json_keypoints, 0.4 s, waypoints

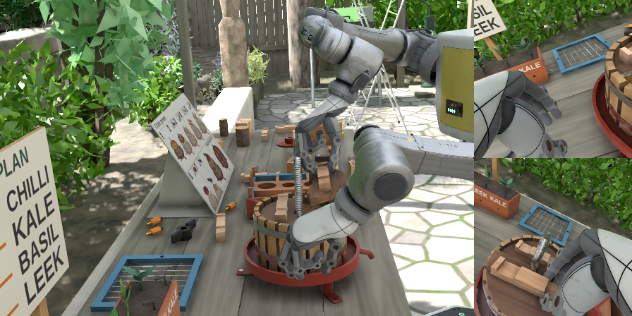R 667 151 222, 1 25 -97, 86 -50 -11, 16, tips 16 33 134, 25 66 136, 7 66 135, -11 46 60. L 805 340 115, -12 -26 -96, -92 39 1, 30, tips 15 -28 134, 26 -74 136, 6 -74 136, -11 -43 71. Base. Camera 1258 1136 602, -36 -88 -29, -91 40 -7
{"right": {"points": [665.1, 121.5, 338.2, 651.0, 160.1, 224.0, 682.3, 142.0, 219.8], "thumb": [15.7, 33.0, 133.7], "index": [25.0, 65.5, 135.5], "middle": [6.9, 65.7, 134.5], "ring": [-10.8, 46.4, 59.9]}, "left": {"points": [819.7, 370.5, 229.8, 782.6, 349.4, 114.9, 828.4, 329.8, 114.6], "thumb": [14.8, -27.9, 133.9], "index": [25.8, -74.0, 135.6], "middle": [6.5, -73.7, 135.5], "ring": [-10.8, -43.3, 71.1]}, "base": [0.0, 0.0, 0.000]}

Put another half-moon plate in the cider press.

{"right": {"points": [675.6, 120.9, 311.3, 668.5, 156.1, 196.4, 686.6, 145.7, 194.0], "thumb": [7.7, 57.0, 124.7], "index": [23.4, 51.8, 130.7], "middle": [6.3, 55.9, 130.6], "ring": [-10.8, 45.6, 60.5]}, "left": {"points": [820.1, 370.6, 229.9, 783.1, 349.8, 115.0, 828.8, 330.2, 114.6], "thumb": [14.7, -28.0, 133.9], "index": [26.3, -74.4, 135.6], "middle": [6.5, -73.6, 135.6], "ring": [-10.9, -43.2, 71.2]}, "base": [0.0, 0.1, 0.000]}
